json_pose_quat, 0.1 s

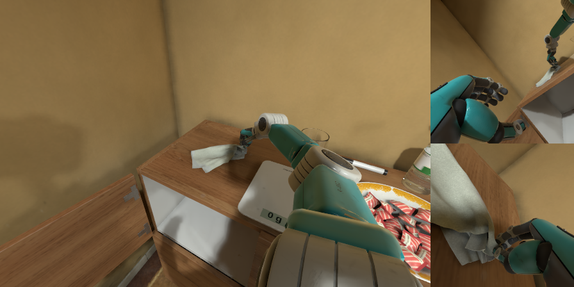R 270 -575 830, 12 -10 -99, 81 -57 15, 0, tips 8 32 79, 14 38 82, 2 40 82, -8 34 81, -18 36 72. L 290 -10 860, 8 -82 -56, -26 52 -81, 34, tips 10 -9 82, 14 -53 83, 2 -53 83, -8 -54 80, -18 -55 72. Head -60 33. Camera 98 -79 1180, 42 -73 -55, -87 -50 0
{"right": {"position": [0.270, -0.575, 0.830], "rotation": [0.070, 0.886, 0.458, 0.031], "gripper": 0.000, "thumb": [0.008, 0.032, 0.079], "index": [0.014, 0.038, 0.082], "middle": [0.002, 0.040, 0.082], "ring": [-0.008, 0.034, 0.081], "little": [-0.018, 0.036, 0.072]}, "left": {"position": [0.290, -0.010, 0.860], "rotation": [0.026, 0.138, -0.873, 0.468], "gripper": 0.034, "thumb": [0.010, -0.009, 0.082], "index": [0.014, -0.053, 0.083], "middle": [0.002, -0.053, 0.083], "ring": [-0.008, -0.054, 0.080], "little": [-0.018, -0.055, 0.072]}, "head": [-1.046, 0.576]}

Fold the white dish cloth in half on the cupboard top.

{"right": {"position": [0.268, -0.573, 0.830], "rotation": [0.060, 0.881, 0.468, 0.028], "thumb": [0.012, 0.041, 0.074], "index": [0.013, 0.030, 0.079], "middle": [0.003, 0.036, 0.081], "ring": [-0.008, 0.035, 0.081]}, "left": {"gripper": 0.035, "ring": [-0.008, -0.053, 0.080]}}
